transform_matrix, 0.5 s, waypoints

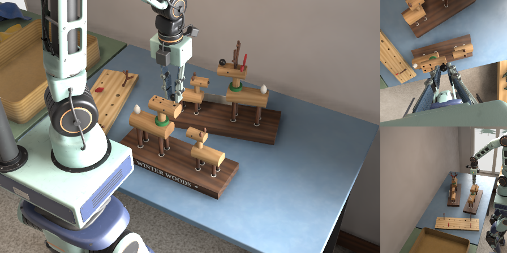R 339 -77 289, -1 0 -100, 2 -100 0, 20. Base. Camera -602 -708 1208, 63 38 -68, 51 -86 -2
matrix: 1.000 0.015 -0.007 0.339 0.015 -1.000 -0.001 -0.077 -0.007 0.001 -1.000 0.289; gripper: 0.020
base: 0.000 0.000 0.000

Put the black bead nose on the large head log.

matrix: 1.000 0.022 -0.009 0.340 0.022 -1.000 -0.003 -0.077 -0.009 0.003 -1.000 0.277; gripper: 0.000
base: 0.000 -0.001 0.000
